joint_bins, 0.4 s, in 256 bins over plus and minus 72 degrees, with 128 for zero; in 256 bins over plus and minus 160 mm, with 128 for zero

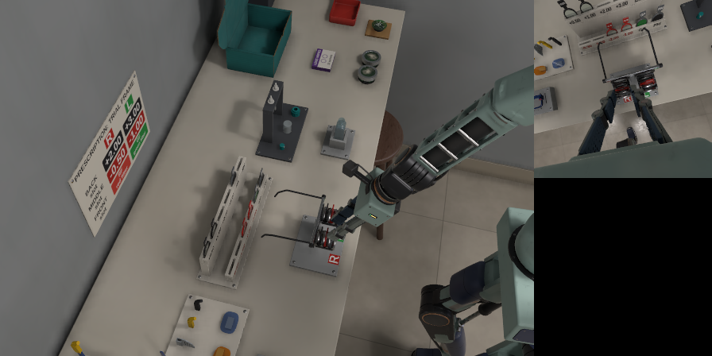R joints -11 16 -18 141 107 5 75, 448 -39 155, 43 -3 -90, -10 -100 -1, 33. Torso joints 401. Camera 489 653 1247, 10 -59 -80, -98 -18 0

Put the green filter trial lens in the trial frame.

115 133 107 116 59 139 195 61 128
